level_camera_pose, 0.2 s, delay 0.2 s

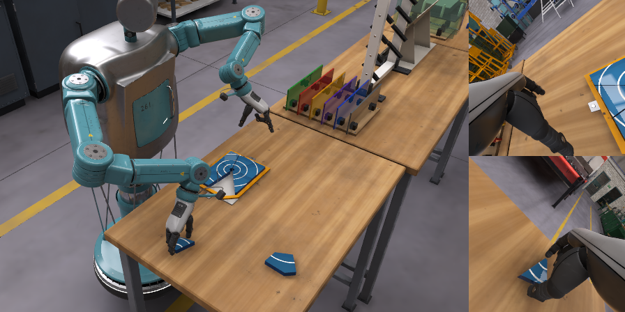R -129 1007 883, 0 100 0, -53 0 -85, 41, tips 15 8 125, 15 85 125, 6 43 74. L 107 925 1371, 0 100 0, -96 0 29, 72, tips 15 12 123, 15 -105 124, 6 -44 74. Base. Camera 1028, 2 61 79, 100 -3 0
R468752471500600500447500415041t500500500i500500500m500500500 L527731593500600500404500529072t500500500i500500500m500500500 B500500500

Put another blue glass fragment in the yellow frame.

R468752471500600500447500415024t500511500i500490500
